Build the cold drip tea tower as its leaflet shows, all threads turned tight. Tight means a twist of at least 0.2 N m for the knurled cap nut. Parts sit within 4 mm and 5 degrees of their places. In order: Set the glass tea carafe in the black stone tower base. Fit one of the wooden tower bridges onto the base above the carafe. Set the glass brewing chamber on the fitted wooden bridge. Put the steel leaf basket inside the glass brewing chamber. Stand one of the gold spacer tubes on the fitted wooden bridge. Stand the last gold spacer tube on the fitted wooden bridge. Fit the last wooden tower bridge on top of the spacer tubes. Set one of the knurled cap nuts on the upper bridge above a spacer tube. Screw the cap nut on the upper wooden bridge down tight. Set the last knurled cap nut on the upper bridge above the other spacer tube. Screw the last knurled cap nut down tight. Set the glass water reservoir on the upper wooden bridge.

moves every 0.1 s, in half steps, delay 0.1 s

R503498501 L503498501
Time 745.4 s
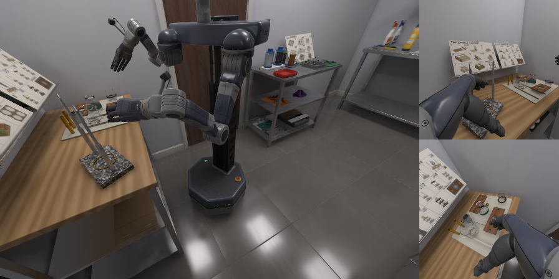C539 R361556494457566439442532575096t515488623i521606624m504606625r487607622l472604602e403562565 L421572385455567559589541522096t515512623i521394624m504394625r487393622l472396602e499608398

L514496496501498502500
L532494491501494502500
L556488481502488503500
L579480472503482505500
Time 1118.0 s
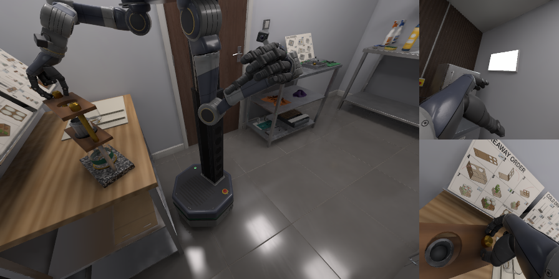C539 R354554396500600500404500471037t514520624i524572625m506573625r490540566l478539560e343495473 L509529334415526455482567572096t515512623i521394624m504394625r487393622l472396602e496582401

hold
R501504502t504500500
hold
hold
hold
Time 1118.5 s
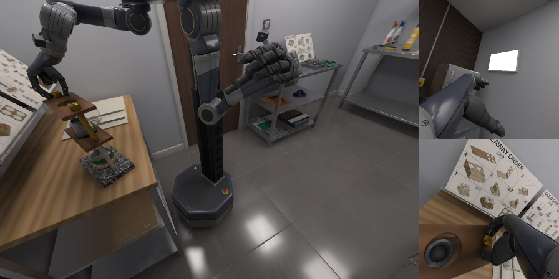C539 R354554397500600500404500472037t515521624i523573625m506573625r490540566l478539560e343495473 L509529334415526455482567572096t515512623i521394624m504394625r487393622l472396602e496582401

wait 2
R502504499500486500500i501500500
R502504499500464500500
R501504502500448500500e495502551
R500504504500440500500t501501500
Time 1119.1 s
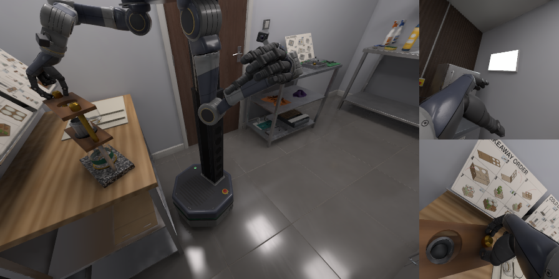C539 R354554396500600500411500455037t518521624i524573625m506573625r490540566l478539560e342495480 L509529334415526455482567572096t515512623i521394624m504394625r487393622l472396602e496582401

R501504506498436501500t498500500
R503504505498436501500t497500500e499516566
R500504504500442500500t496499501i500500501
R499504503500452500500t495498501
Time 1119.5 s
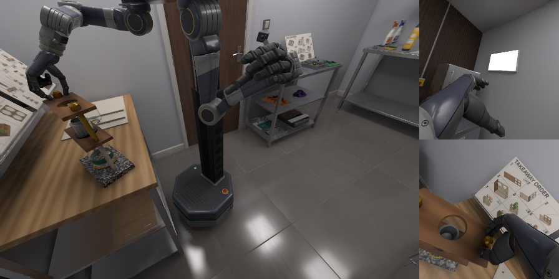C539 R354554396500600500441500419035t519523624i524573625m506573625r490540566l478539560e342498493 L509529334415526455482567572096t515512623i521394624m504394625r487393622l472396602e496582401

R499504503500470500500t495498500
R500504504500488500500t495498500
Rt495498500
R500504504i499499499
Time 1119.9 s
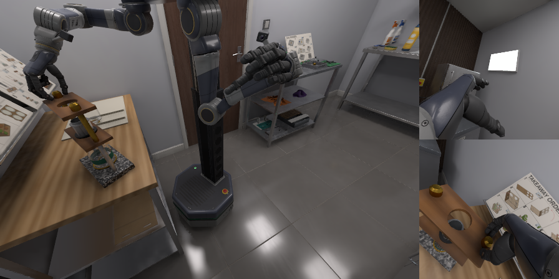C539 R354554396500600500456499410036t515521625i524573626m506573625r490540566l478539560e343499496 L509529334415526455482567572096t515512623i521394624m504394625r487393622l472396602e496582401

Rt498501500i499495499m500498500
Rt500505500i500493500m500495500
Rt501505500i500495500
Rt501506500i500495500m500495500
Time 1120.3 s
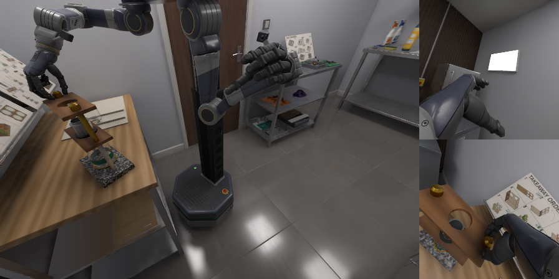C539 R354554397500600500456500410029t515523625i524567626m506569625r490540566l478539560e343499496 L509529334415526455482567572096t515512623i521394624m504394625r487393622l472396602e496582401

Rt500506500i500494500m500495500
Rt500507500m500495500
Rt500508499i500500499m500499500
Rt500509499i500501499m500501500
